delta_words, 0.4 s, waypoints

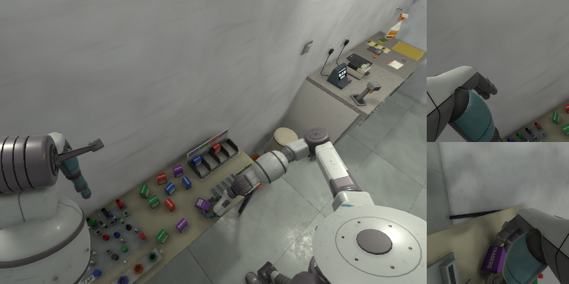R 66 1174 409, -62 74 26, -39 -1 -92, 49, tips 21 21 153, 33 90 155, 9 91 154. L -314 511 261, 0 100 0, 63 0 -78, 119, tips 21 14 152, 30 -130 154, 6 -130 154. Base. Camera 1197, 7 81 59, 100 -8 0

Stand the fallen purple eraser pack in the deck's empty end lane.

R up 19 away 1 tipaway 0 close 17t501512498i500495499m500493499 L right 0 B500500500
